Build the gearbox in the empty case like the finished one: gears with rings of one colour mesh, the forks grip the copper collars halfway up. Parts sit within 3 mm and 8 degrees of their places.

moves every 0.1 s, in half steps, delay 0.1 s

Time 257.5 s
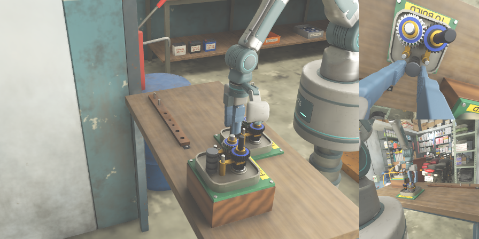C531 R546674521500600497535497406031e599539560

R502498502500500502505
hold
hold
hold
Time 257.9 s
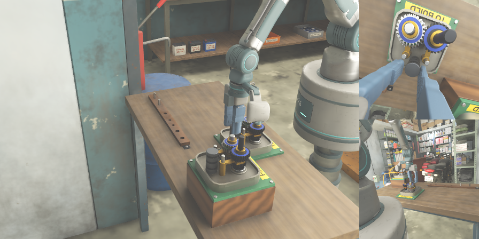C531 R546674521499600497535497406036e599539560

hold
R502494502
R502492500
R502482500
R502472502
R502446502
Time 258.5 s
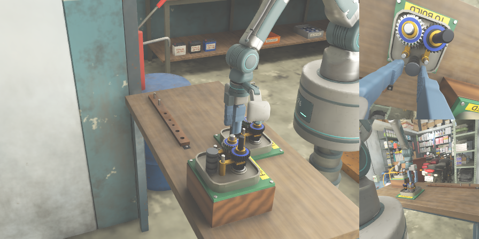C531 R546672520499600497535497406036e601538561

R502424502500500500540
R502400502500500500540
R506390506500500498540
R523390517500500498540
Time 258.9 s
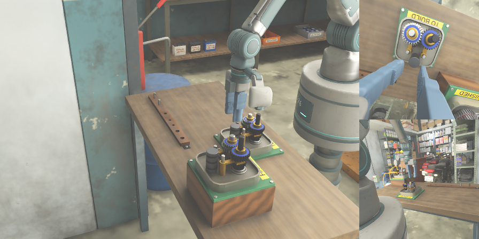C531 R546653521499600497535497406050e608530566

R543404528500500500540
R559434540
R564464542
R549488534
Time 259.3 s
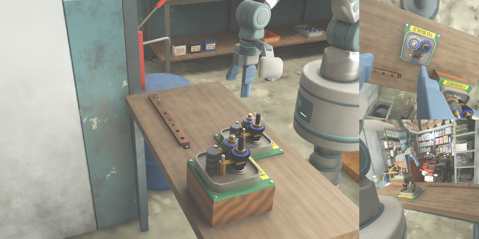C531 R555640527499600496535497406090e621520575

R533496523
hold
hold
R502498502
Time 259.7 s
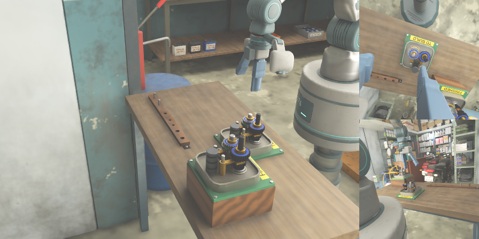C531 R560639531499600497535497406090e624519577

hold
hold
hold
hold
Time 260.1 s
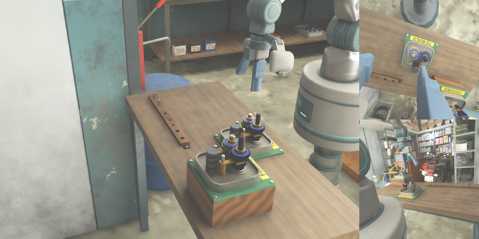C531 R561639531499600497535497406090e624519577

hold
hold
hold
hold
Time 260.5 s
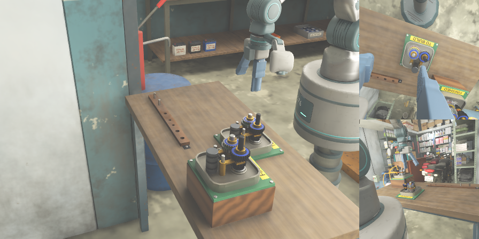C531 R561639531499600497535497406090e624519577

done
